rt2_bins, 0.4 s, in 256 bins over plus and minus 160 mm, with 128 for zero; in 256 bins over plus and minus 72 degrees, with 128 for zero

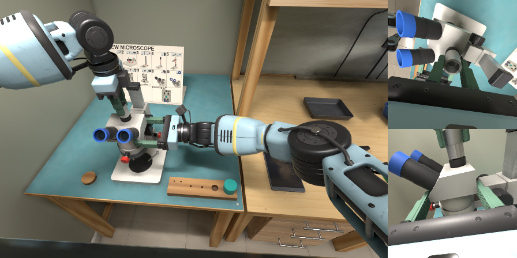R 517 193 216, -1 100 -1, 100 1 4, 86. L 535 239 303, 4 0 -100, 99 13 3, 31. Base. Head 3 47. Camera 134 4 648, 68 3 -73, 5 -100 0

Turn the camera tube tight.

0 128 128 128 128 128 128 58 128 128 128 130 129 49 195 128 128 128 128 128
